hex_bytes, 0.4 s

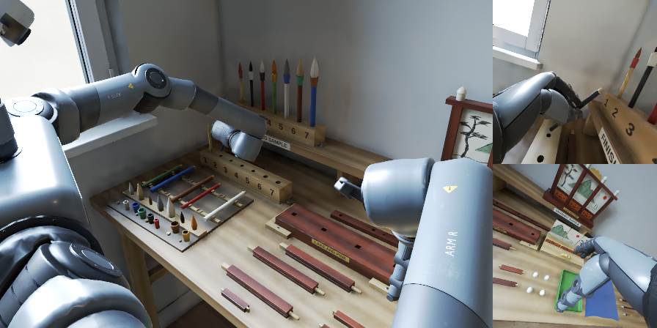R 239 449 438, 0 100 0, 87 0 50, 96, tips 17 -13 122, 29 106 123, 6 107 125, -18 107 121. L -80 557 1237, 14 42 90, 88 35 -31, 5, tips 17 -36 124, 25 -58 124, 6 -58 124, -13 -42 57. Base. Camera 711, -2 49 87, 100 5 0

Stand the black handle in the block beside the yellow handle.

80080080080080080000080080080080080080080080080080080080071782A8637FA825800FFF800800800800800800800800800800800800800800800
